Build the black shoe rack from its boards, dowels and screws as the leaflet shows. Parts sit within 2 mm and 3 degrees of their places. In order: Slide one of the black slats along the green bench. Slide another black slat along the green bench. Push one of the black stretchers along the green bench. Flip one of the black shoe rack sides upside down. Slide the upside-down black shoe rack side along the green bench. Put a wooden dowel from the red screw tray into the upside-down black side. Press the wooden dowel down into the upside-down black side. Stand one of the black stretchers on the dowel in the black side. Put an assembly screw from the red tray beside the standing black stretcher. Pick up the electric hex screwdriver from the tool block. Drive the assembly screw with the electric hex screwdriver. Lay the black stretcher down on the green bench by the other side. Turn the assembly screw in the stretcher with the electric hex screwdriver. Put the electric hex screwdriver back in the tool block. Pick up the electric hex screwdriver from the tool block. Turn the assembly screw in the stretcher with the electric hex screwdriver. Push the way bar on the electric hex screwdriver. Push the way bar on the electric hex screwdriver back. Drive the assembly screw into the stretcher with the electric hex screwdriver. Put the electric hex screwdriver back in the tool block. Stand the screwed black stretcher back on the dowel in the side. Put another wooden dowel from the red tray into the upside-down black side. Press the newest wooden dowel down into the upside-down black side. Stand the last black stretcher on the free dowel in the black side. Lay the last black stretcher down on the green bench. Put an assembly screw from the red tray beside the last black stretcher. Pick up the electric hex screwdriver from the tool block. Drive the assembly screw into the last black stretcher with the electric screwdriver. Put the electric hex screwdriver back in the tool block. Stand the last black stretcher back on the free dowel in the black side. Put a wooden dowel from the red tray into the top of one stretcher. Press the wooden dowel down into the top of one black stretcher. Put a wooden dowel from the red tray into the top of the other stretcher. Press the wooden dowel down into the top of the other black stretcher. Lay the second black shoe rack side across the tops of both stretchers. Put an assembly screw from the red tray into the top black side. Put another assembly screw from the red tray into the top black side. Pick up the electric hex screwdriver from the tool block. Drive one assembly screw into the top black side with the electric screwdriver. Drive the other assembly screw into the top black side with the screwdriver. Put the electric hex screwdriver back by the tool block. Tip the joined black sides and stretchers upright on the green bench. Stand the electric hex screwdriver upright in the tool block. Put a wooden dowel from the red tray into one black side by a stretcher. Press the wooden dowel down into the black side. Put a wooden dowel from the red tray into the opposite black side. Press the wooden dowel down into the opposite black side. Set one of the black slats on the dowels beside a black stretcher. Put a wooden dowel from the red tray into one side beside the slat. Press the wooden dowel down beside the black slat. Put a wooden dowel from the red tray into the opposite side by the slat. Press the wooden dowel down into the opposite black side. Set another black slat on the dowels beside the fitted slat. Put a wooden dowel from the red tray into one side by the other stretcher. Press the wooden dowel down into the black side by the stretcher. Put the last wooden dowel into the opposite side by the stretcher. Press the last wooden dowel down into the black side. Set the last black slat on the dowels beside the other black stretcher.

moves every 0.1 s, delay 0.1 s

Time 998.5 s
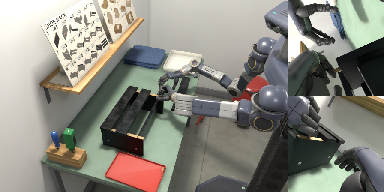C537 R541744584455586475415450484072t515503625i521591626m504591626r488591621l473591609e644724556 L522734551408530525475502403006t517469606i518438607m507457574r490459566l479461559e546670453

R510503505501505495500 L508475497i500500501e496479497
R514504506502506494500 L515464495e496473497
R515503506502507493500 L517468490501498500500i500501499e497477497
R515504506502507493500 L514479485502496498500
